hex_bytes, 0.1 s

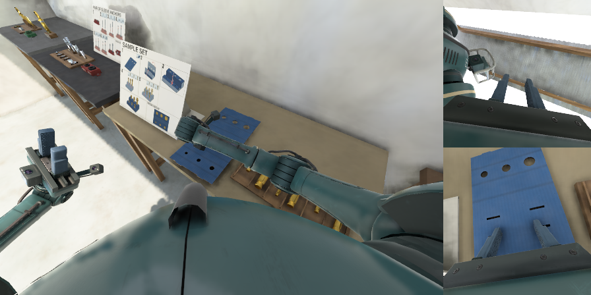R -31 497 424, 32 82 48, 83 0 -55, 67. L -322 234 196, 57 -81 12, -65 -37 66, 34. Base. Head -9 52. Camera 524, 0 78 62, 100 0 0

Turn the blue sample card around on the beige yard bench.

7658157878278017CF69E800800800800800800B01800800800800800
